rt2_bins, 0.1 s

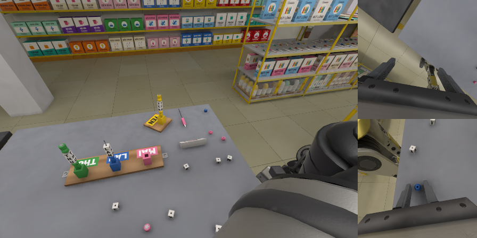R 95 -326 18, 15 62 -77, 97 -24 0, 31. L 385 371 202, 0 0 -100, 0 -100 0, 110. Base. Camera 106 -53 500, 59 -48 -65, -63 -78 0

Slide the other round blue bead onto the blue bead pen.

0 128 128 128 128 128 128 255 128 128 128 128 128 128 0 128 128 128
